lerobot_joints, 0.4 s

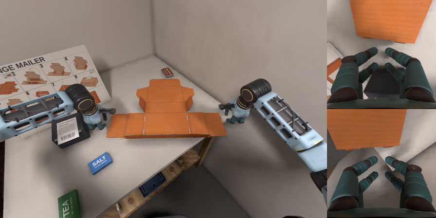R joints 25 50 -22 100 45 -90 24, 520 -373 44, 27 -10 -96, 96 -5 27, 14, tips 19 -15 131, 19 15 131, -19 15 131, -19 -15 131. L joints 79 50 -93 97 66 -72 50, 548 244 44, 28 7 -96, -96 5 -28, 14, tips 18 15 131, 19 -15 131, -19 -15 131, -19 15 131. Torso joints 650. Base. Head -6 48. Camera 132 -8 568, 66 -7 -75, -10 -100 0
{"right_j1.pos": 25.0, "right_j2.pos": 50.5, "right_j3.pos": -22.0, "right_j4.pos": 99.5, "right_j5.pos": 44.6, "right_j6.pos": -90.4, "right_j7.pos": 24.0, "right_grip.pos": 12, "right_thumb_x.pos": 19.0, "right_thumb_y.pos": -15.0, "right_thumb_z.pos": 131.3, "right_index_x.pos": 18.6, "right_index_y.pos": 15.0, "right_index_z.pos": 131.2, "right_middle_x.pos": -18.6, "right_middle_y.pos": 15.2, "right_middle_z.pos": 131.1, "right_ring_x.pos": -18.6, "right_ring_y.pos": -15.1, "right_ring_z.pos": 131.2, "left_j1.pos": 78.7, "left_j2.pos": 50.3, "left_j3.pos": -93.3, "left_j4.pos": 96.8, "left_j5.pos": 65.6, "left_j6.pos": -71.6, "left_j7.pos": 49.5, "left_grip.pos": 12, "left_thumb_x.pos": 18.3, "left_thumb_y.pos": 14.7, "left_thumb_z.pos": 130.7, "left_index_x.pos": 18.6, "left_index_y.pos": -15.1, "left_index_z.pos": 131.2, "left_middle_x.pos": -18.6, "left_middle_y.pos": -15.0, "left_middle_z.pos": 130.6, "left_ring_x.pos": -18.6, "left_ring_y.pos": 15.0, "left_ring_z.pos": 130.7, "t1.pos": 650.1, "forward.pos": 0.0, "left.pos": 0.0, "turn_left.pos": 0.0, "pan.pos": -5.7, "tilt.pos": 48.1}

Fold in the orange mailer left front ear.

{"right_j1.pos": 22.4, "right_j2.pos": 50.0, "right_j3.pos": -22.5, "right_j4.pos": 99.7, "right_j5.pos": 42.8, "right_j6.pos": -88.4, "right_j7.pos": 26.4, "right_grip.pos": 13, "right_thumb_x.pos": 18.9, "right_thumb_y.pos": -15.0, "right_thumb_z.pos": 131.5, "right_index_x.pos": 18.6, "right_index_y.pos": 15.4, "right_index_z.pos": 131.3, "right_middle_x.pos": -18.6, "right_middle_y.pos": 15.5, "right_middle_z.pos": 131.4, "right_ring_x.pos": -18.6, "right_ring_y.pos": -15.5, "right_ring_z.pos": 131.5, "left_j1.pos": 76.9, "left_j2.pos": 47.2, "left_j3.pos": -93.7, "left_j4.pos": 90.8, "left_j5.pos": 65.4, "left_j6.pos": -68.5, "left_j7.pos": 45.9, "left_grip.pos": 13, "left_thumb_x.pos": 18.3, "left_thumb_y.pos": 14.9, "left_thumb_z.pos": 130.7, "left_index_x.pos": 18.6, "left_index_y.pos": -15.7, "left_index_z.pos": 131.0, "left_middle_x.pos": -18.6, "left_middle_y.pos": -15.4, "left_middle_z.pos": 130.8, "left_ring_x.pos": -18.6, "left_ring_y.pos": 15.4, "left_ring_z.pos": 130.9, "t1.pos": 650.1, "forward.pos": -0.1, "left.pos": 0.0, "turn_left.pos": 0.0, "pan.pos": -5.7, "tilt.pos": 48.0}
